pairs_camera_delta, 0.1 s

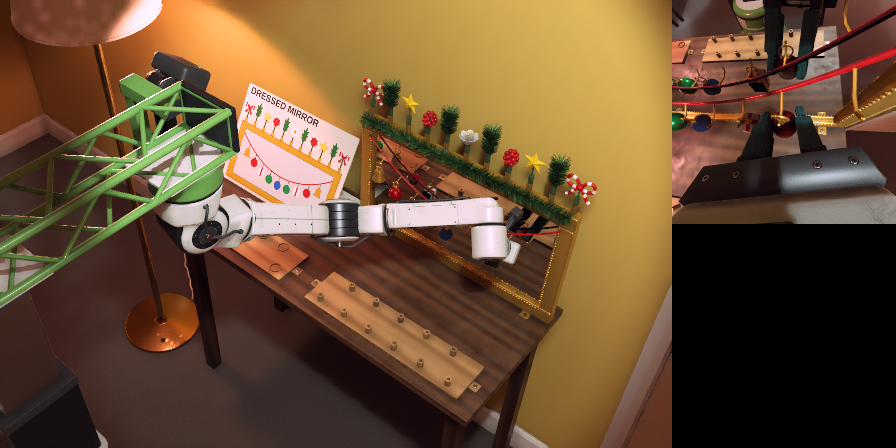R 408 64 1898, 34 9 93, 87 34 -36, 33. Base. Camera 1545, 0 -73 -69

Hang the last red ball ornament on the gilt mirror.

position x=+2 y=+2 z=+5 rotation rx=+0.0 ry=+0.1 rz=+0.0 grip=-6 | base forward=+0 left=+0 turn_left=+0.0
